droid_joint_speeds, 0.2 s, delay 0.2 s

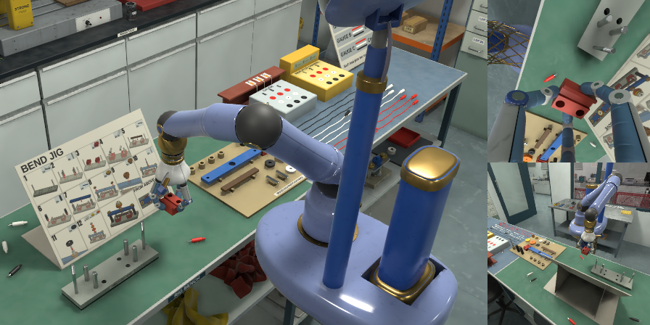R joints -83 46 -70 113 51 59 -9, 420 214 145, 1 -1 -100, 100 -3 1, 41, tips 0 -25 144, 27 13 146, -27 13 146. Torso joints 596. Base. Camera -541 1114 1218, 51 -64 -58, -75 -66 5

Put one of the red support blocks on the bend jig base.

[0.02, 0.32, 0.18, -0.78, 0.08, 0.31, 0.54, 0.82, 0.000, 0.000, 0.000, 0.000, 0.006, -0.004, 0.000, 0.006, -0.004, 0.002, 0.000, 0.000, 0.00]
